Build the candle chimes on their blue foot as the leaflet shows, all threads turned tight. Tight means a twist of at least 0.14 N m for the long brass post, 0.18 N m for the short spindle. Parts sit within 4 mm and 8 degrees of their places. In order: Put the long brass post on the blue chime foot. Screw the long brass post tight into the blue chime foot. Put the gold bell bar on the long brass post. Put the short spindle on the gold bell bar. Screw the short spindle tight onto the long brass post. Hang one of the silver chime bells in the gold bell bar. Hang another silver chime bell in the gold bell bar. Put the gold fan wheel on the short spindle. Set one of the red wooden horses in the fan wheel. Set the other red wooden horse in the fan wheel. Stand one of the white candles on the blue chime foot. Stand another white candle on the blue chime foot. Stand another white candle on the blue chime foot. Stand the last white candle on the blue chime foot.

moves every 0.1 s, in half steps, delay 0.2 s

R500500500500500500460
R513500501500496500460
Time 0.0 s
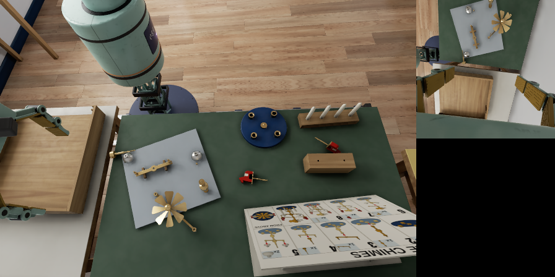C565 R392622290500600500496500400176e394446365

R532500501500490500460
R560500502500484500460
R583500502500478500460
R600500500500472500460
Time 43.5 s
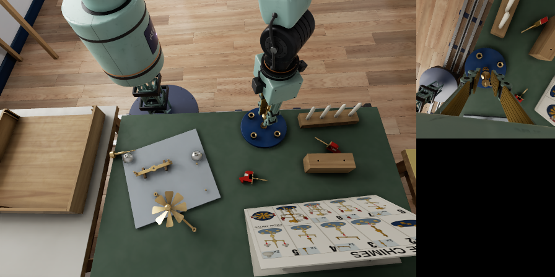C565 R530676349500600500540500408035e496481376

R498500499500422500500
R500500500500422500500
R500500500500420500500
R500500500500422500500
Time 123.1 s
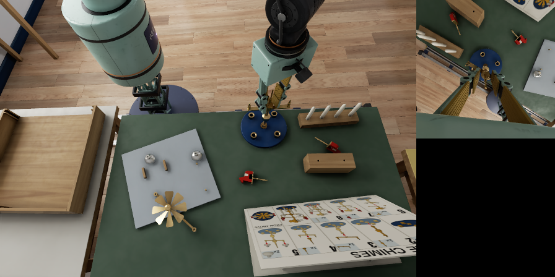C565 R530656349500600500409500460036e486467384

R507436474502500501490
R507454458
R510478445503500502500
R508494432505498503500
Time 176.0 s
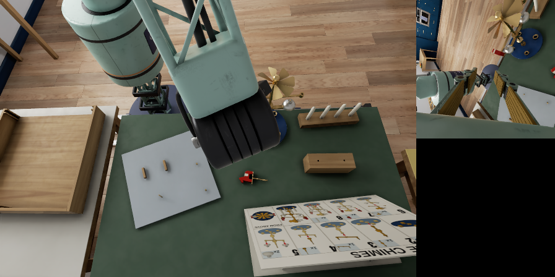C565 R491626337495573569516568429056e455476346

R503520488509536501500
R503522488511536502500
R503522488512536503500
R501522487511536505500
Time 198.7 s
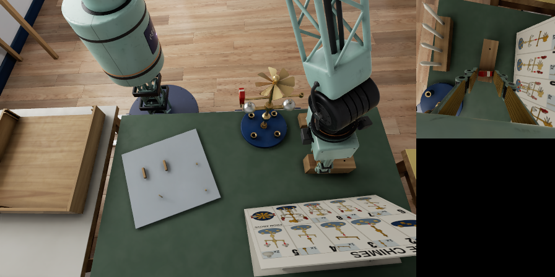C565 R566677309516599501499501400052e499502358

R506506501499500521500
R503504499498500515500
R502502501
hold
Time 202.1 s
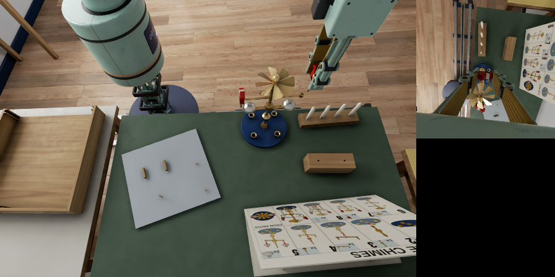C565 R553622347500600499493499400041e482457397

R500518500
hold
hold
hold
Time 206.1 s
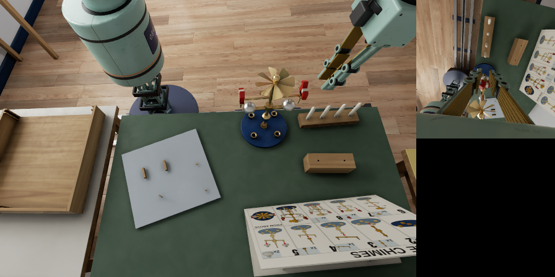C565 R569638351474596499501499400025e510483395

R535584505499498521500
R533582504499498521500
R527580505498498518500
R511576502499498513500
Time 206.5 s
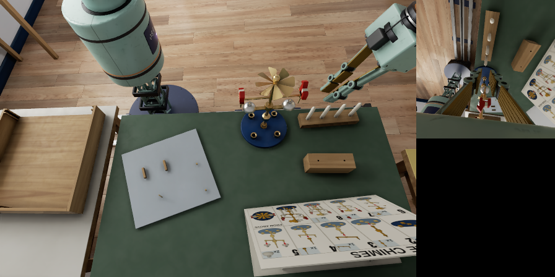C565 R577655352456590499503500400025e528509393

R495564501498498508500
R487546502
R487530502
R492512498499500497500
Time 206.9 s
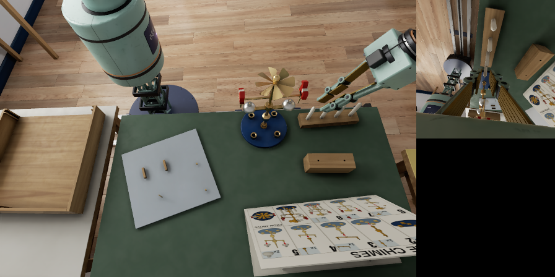C565 R578669352449586498503500400025e535524392

hold
hold
hold
R493510500
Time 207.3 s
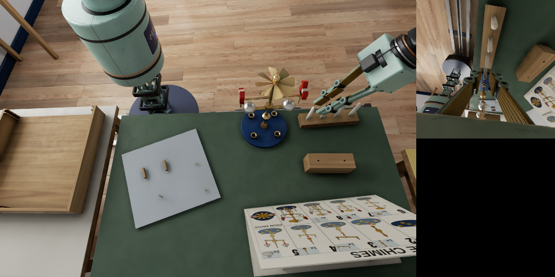C565 R577671352450587498503500400025e534524392

R488520500
R487524499
R487524499503500499500
R487522499
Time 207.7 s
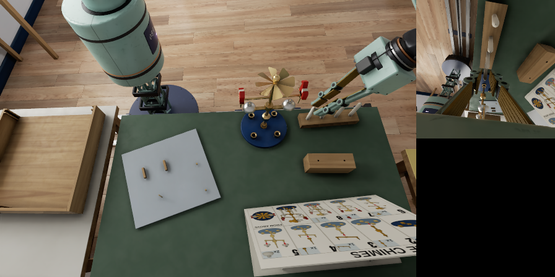C565 R575674352450587498503500400025e534525391

R489518498500500500500
hold
hold
R500500500
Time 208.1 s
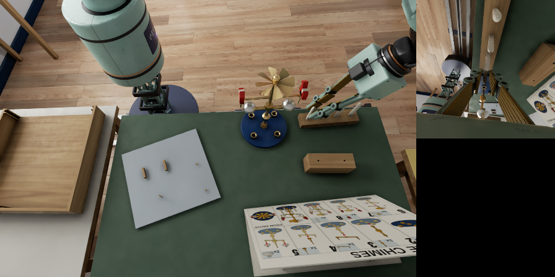C565 R572678352450587499503500400025e534526390

R500500500500500500484
R500500500
hold
hold
hold
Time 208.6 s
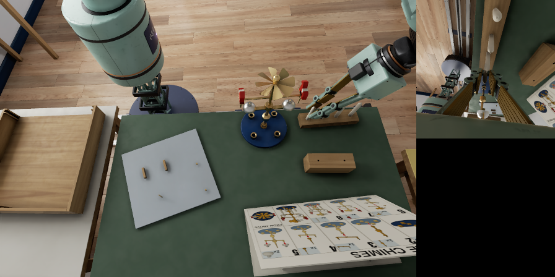C565 R572678352450587499503500400012e534526390

hold
R500500500500500500497
R500500500500500500497
R500500500500500500497
R500500500500500500497
R500500500500500500497
R500490500500500500497
R500472500500500500497
R498450499500502500497
R498432496501504498497
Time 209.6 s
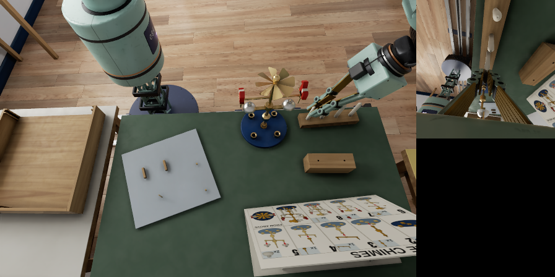C565 R572675352450587499503500400011e534524390

R489434487499510497497
R477452472499522497497
R467476461500532496497
R466492456500536496497
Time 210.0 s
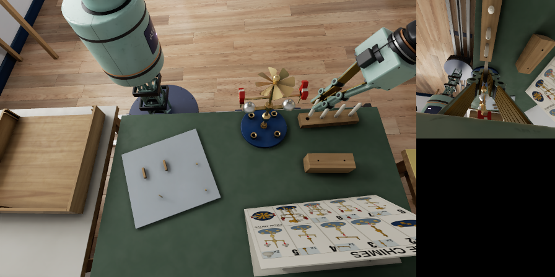C565 R570662349452588502495499400011e528514388

R465498458500536496504
R467502459501536498500
R466502460501536498500
R467502459501534498500
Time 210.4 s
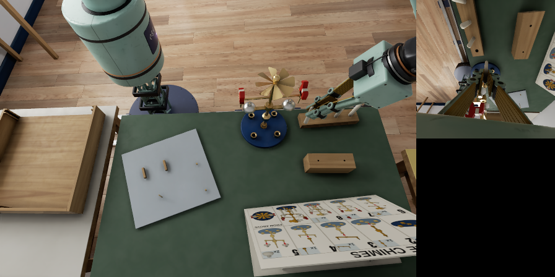C565 R562661340457589514468500405011e520512376

R467502459501534498500
R468504460502534501500
R471506466502528501500
R477510476502524501500
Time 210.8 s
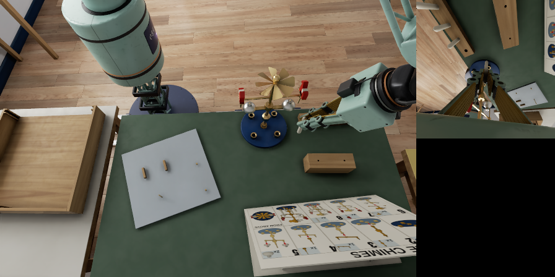C565 R555662331463589526444501417011e513512365

R477508491502522501500
R475506506501524503500
R471502520501530503500
R467500531502532504500
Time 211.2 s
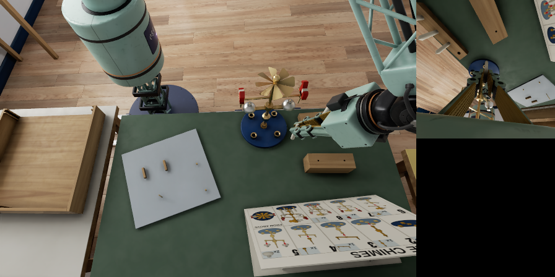C565 R550663328468589533430501429011e508513359

R467506534505530503500
R473516528505526503500
R482524517505518503500
R492530509
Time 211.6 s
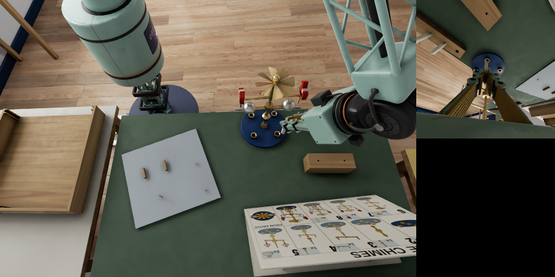C565 R543665335474587541416500447011e503508357

R499524502
R500510500500500500500
R500500500
hold
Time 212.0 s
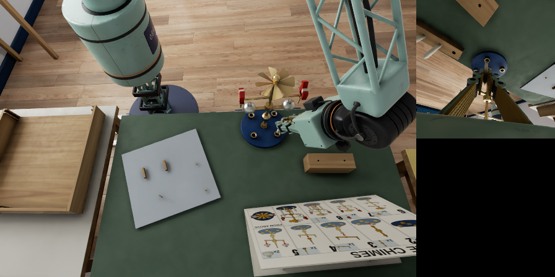C565 R542670336475586544414500449011e504512355

hold
R500508500499500502500
R499516502496500502500
R501518503
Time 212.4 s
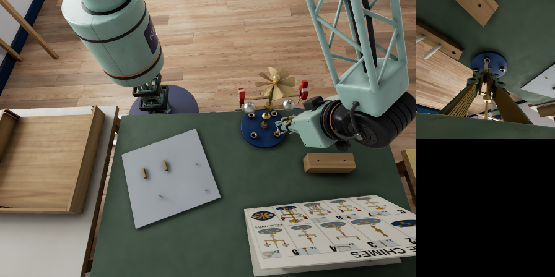C565 R542670336475587543414500450011e504512355

R502516501
R501516498
R500516500
R500514500
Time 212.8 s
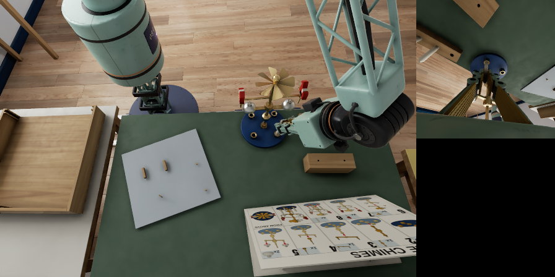C565 R542674336474587542414498449011e505514355

R500512500
R500508500
hold
hold
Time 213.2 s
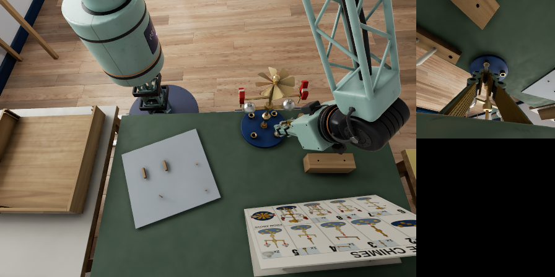C565 R542676336474587542414499450011e506516354

R500508500
R500510500
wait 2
R499506502
R499502502498500499510
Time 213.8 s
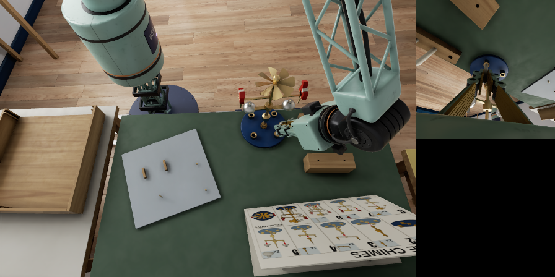C565 R542676336474587543414499450011e506516354

R499502502500500500509
R500502500500500500500
hold
R500498500
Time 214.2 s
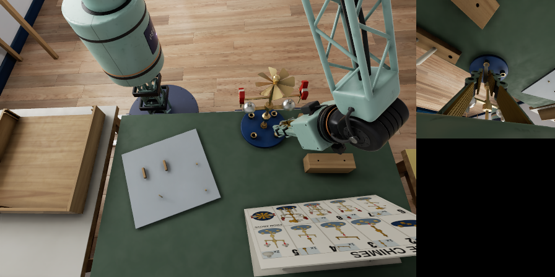C565 R542677336474587542414499450020e506516354

hold
hold
hold
hold
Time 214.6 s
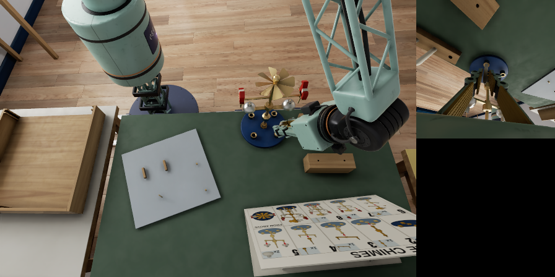C565 R542676336474587542414499450020e506516354

R504484493
R509466485
R515450476
R522442471500502500500
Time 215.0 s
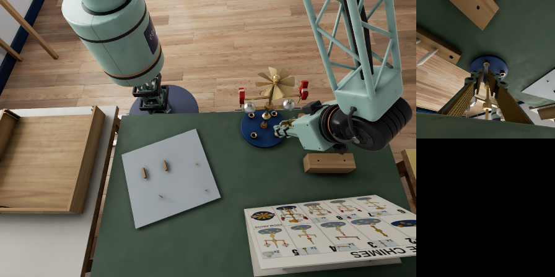C565 R543673335474587542414499450020e505514354

R535442477500506500500
R549450488500514500503
R569476507500524500500
R580500523501530498504
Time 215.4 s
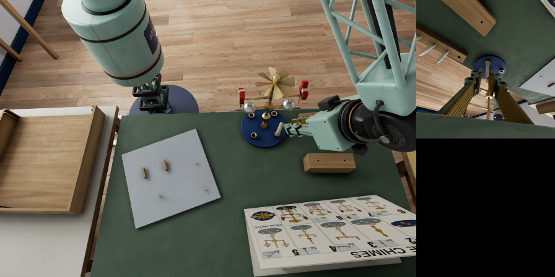C565 R551661330477587543411499454020e504511355

R585514533501534498500
R584514535502536497500
R583514537502536497500
R581518536502534497500
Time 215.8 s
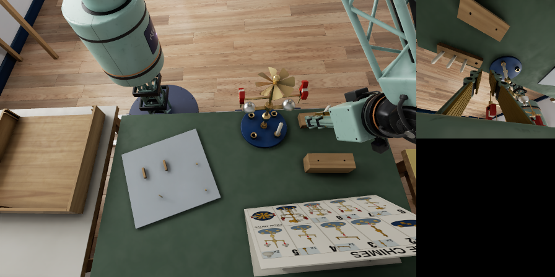C565 R568661336487587547403498476024e508516357

R562528536502526497500
R539538533503518495500
R519536526501512494500
R507530519
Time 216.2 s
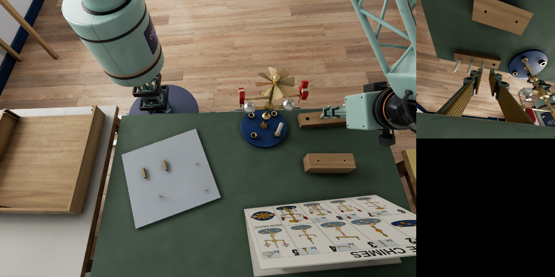C565 R582667343496587550400499495024e513520360

R501516510
hold
R497500501500500500500
R499500502
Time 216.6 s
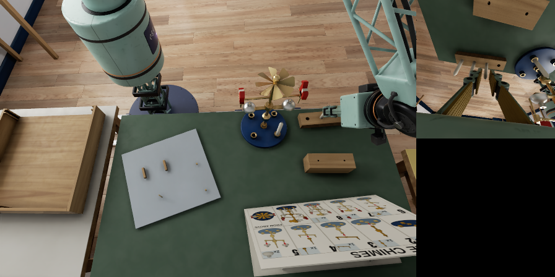C565 R583671346499587550400500497024e513521360

R501504503
R499510506
R498518511
R499524513
